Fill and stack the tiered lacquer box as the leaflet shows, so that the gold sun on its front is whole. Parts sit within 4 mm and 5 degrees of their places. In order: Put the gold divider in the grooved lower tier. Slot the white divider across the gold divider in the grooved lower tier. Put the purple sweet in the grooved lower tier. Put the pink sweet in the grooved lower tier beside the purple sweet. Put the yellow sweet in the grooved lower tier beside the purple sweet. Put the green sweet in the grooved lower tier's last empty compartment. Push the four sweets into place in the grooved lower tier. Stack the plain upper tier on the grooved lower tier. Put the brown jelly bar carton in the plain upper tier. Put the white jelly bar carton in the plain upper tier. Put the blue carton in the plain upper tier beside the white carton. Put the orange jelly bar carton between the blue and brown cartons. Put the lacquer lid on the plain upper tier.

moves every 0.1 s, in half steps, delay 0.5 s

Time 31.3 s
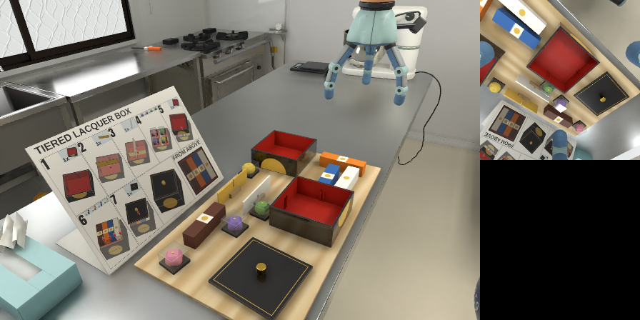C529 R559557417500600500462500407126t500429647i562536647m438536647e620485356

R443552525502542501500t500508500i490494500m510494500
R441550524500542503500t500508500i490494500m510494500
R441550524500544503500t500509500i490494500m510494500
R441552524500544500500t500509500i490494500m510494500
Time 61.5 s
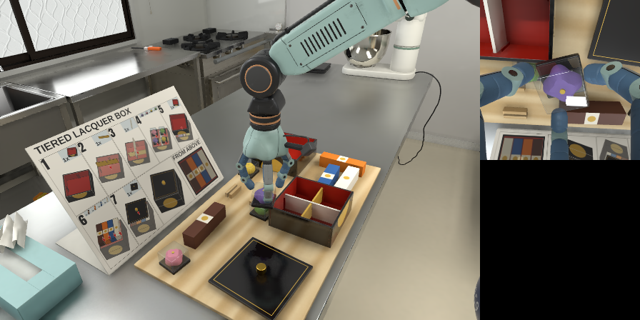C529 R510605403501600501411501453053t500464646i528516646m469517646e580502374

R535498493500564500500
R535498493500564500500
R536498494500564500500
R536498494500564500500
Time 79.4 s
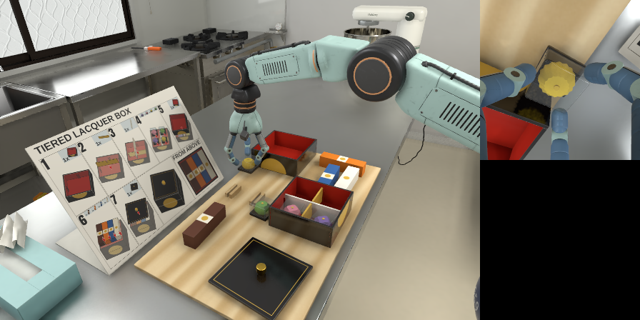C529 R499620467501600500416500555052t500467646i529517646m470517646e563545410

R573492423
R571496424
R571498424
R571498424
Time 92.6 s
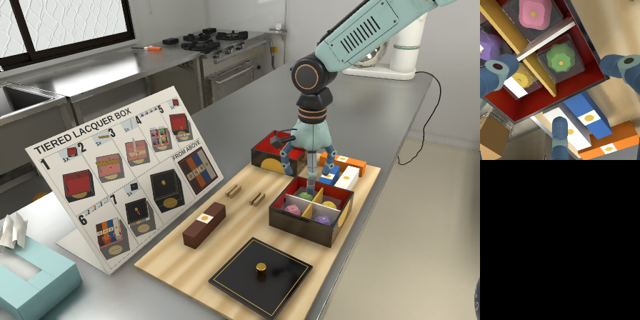C529 R535611424501600503508497600086t500448647i544525647m456525647e590497379

R497498534
R498498514503498500500
R499500504
hold
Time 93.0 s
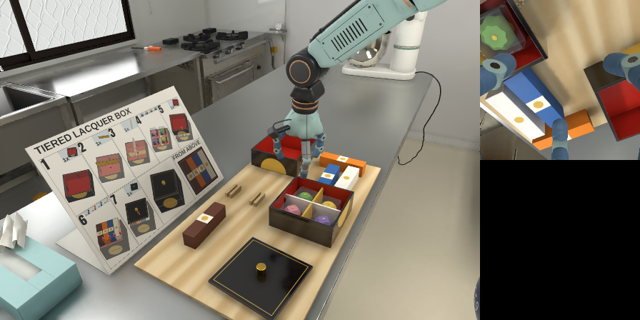C529 R533610443500599514497486599089t500447647i546526647m455526647e587501384

hold
Rm499501500
Rt500491500i508505500m492505500
Rt500470497i525515497m475514497
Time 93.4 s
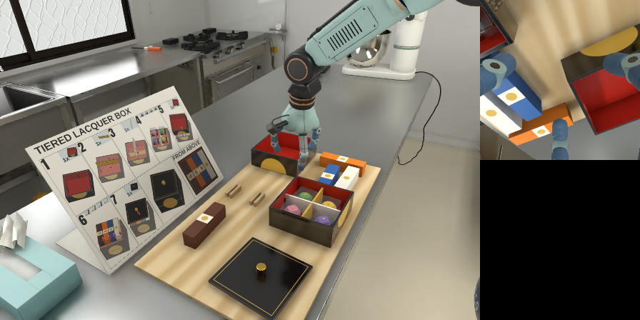C529 R533610450499598518493482598089t500447647i546526647m455526647e586503387

Rt500456489i538522490m462522490
Rt500457482i540523482m462522483
Rm473516484
Rt500488490
hold
Ri502501498
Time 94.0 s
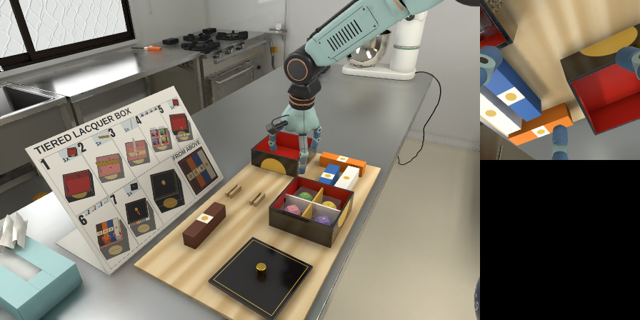C529 R533610450499598518493482598128t500426646i562536646m439535646e586503387

hold
R498502499
R493514489503500500500
R489526483
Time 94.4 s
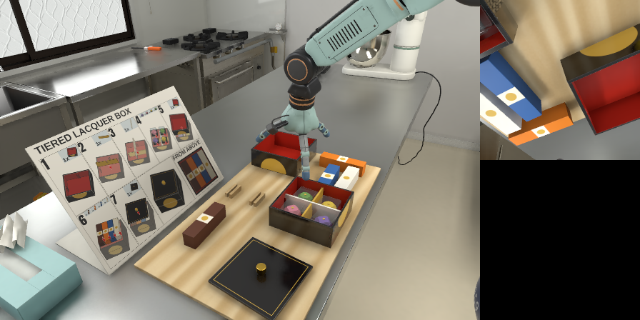C529 R533610450499598518493482598142t500393630i594554630m405555629e586503387

R489534485
R494536492
R498530496
R501522498
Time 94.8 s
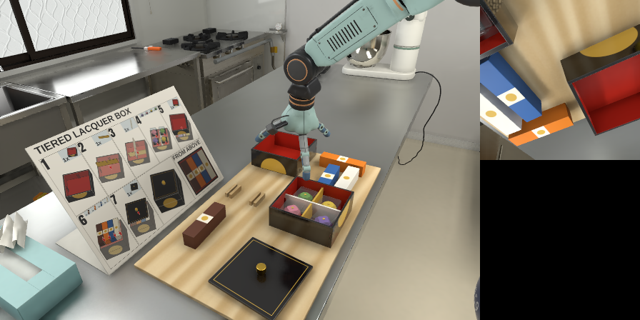C529 R532610450499598519493481598142t500391627i595555629m404556629e586503387

R500518500
R500516500
R504512498
R509510495
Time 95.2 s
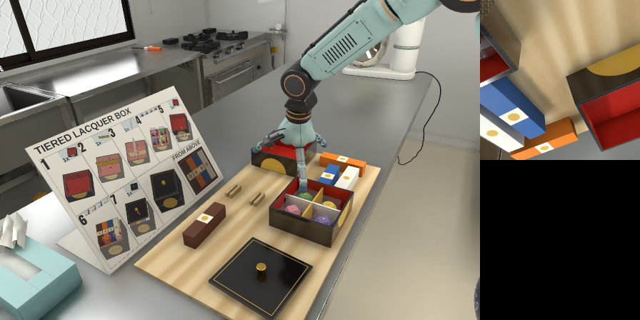C529 R530618447500598519493481598142t500391627i595555629m404556629e583505388

R511508493
R512506495
R512506495
R512506495
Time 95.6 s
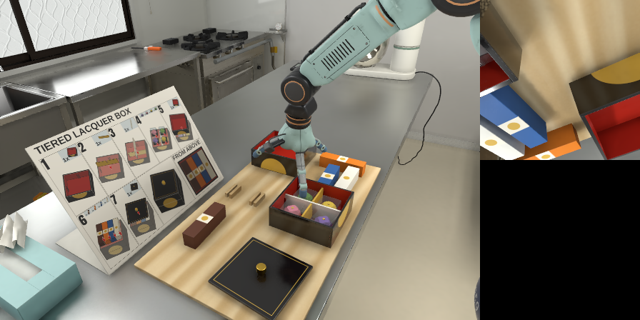C529 R530621447499598518493482598142t500391627i595555629m404556629e582506389

R508506496
R506504500
R503492500
R503482503
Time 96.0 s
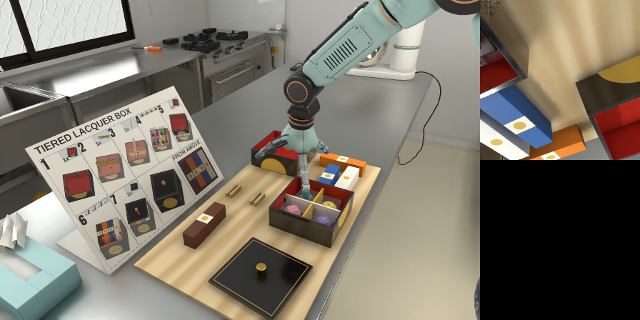C529 R532621445499599517494483598142t500391627i595555629m404556629e583506389

R503484518
R503494531
R501504524
R501510508
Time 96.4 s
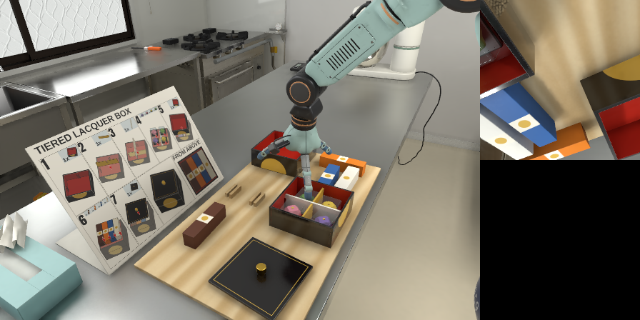C529 R534621445499599517494483598142t500391627i595555629m404556629e583505388

R500514500
R500514500
R497510503
R495508506
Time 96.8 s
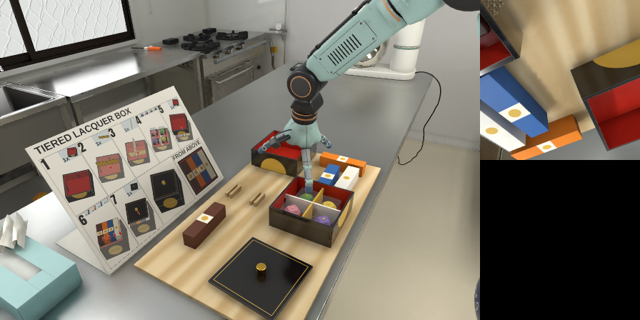C529 R534618449499598519493481598142t500391627i595555629m404556629e584504389

R492506506
R492504506
R494504508
R494504508
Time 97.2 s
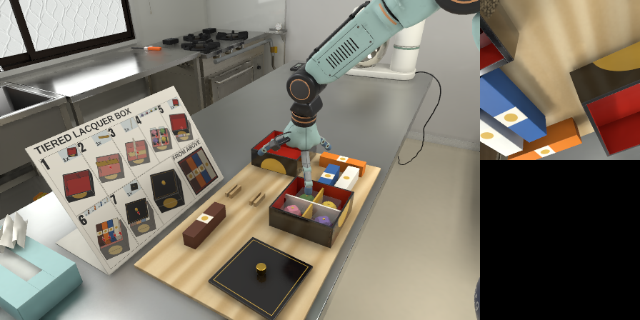C529 R534621449499598518493482598142t500391627i595555629m404556629e583506390

R495504506
R496502505
R497486503
R503470497
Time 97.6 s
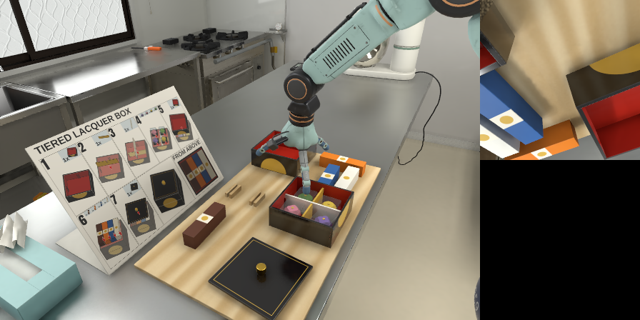C529 R533621450499598517493483598142t500391627i595555629m404556629e582507391

R525468479
R549480460
R558496452
R553510456
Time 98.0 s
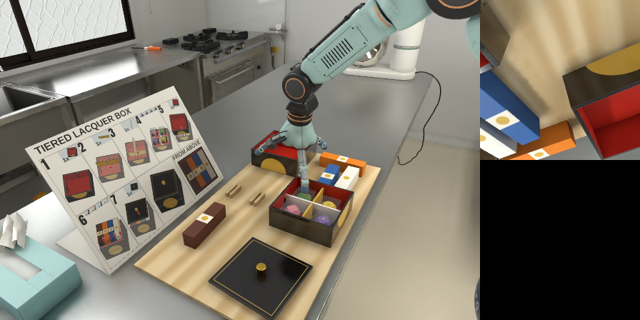C529 R532620451500598518493482598142t500391627i595555629m404556629e582507391

R533520473
R513524487
R503522497
R500518500
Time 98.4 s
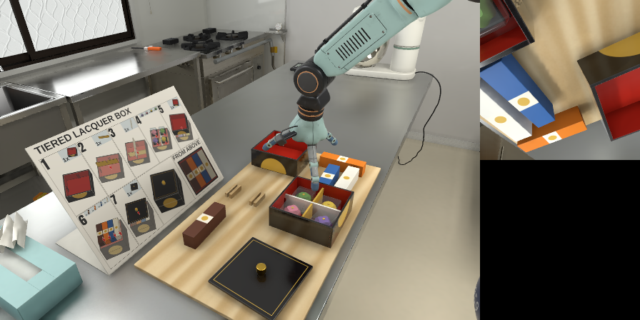C529 R539615445499598519493480598142t500391627i595555629m404556629e587501386

R503510503
R506508505
R508506506
R510504506
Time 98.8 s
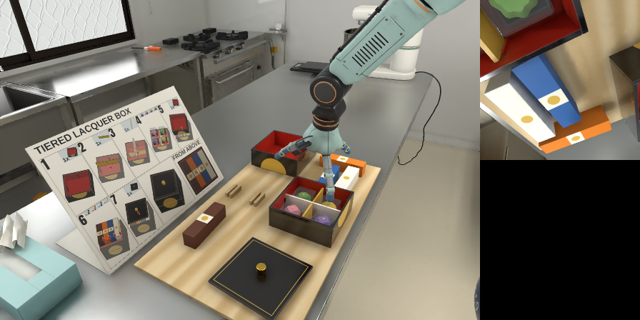C529 R545620440499598519493481598142t500391627i595555629m404556629e591498383

R510504506
R508504506
R506504505
R503500503
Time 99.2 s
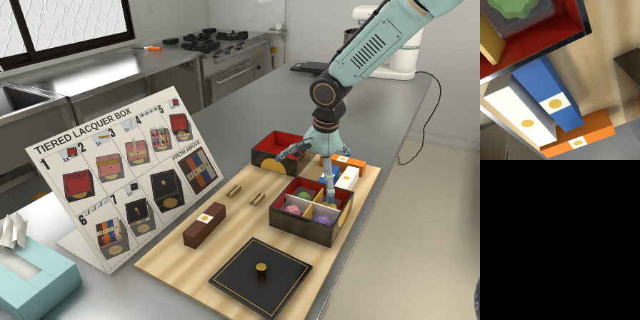C529 R546621440499598518494482598142t500391627i595555629m404556629e590499384

R502486501
R502470501
R500476500
R500492500
